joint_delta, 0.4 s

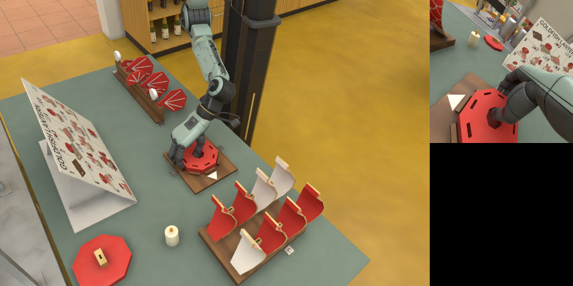R joints -84 -11 95 -41 -72 78, 240 344 801, 7 1 -100, 96 25 7, 41, tips 20 26 149, 31 86 150, 8 86 150, -13 52 67. Torso joints 787. Base. Camera 440 966 1584, -29 -62 -73, -93 37 6

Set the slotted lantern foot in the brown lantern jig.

R500500498499501502504t500497500i500502500m500502500r500500500 B500500500
